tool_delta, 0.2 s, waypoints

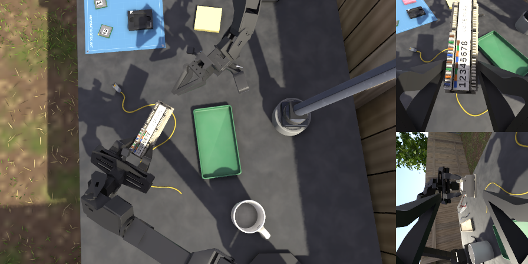R -49 834 269, -72 25 -65, 10 96 26, 60. L -141 876 145, 37 63 68, 87 1 -49, 41. Camera 1836, 0 98 20, 100 0 0

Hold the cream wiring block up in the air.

R494508517509496509500 L499499500499499498490
